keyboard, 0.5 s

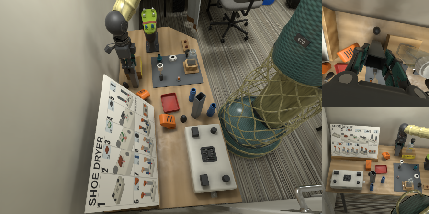R -197 599 593, 0 100 -1, 6 1 100, 43. Base. Camera 754, -6 86 50, 100 7 0

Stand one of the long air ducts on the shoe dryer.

> d30 r80 s33 x11
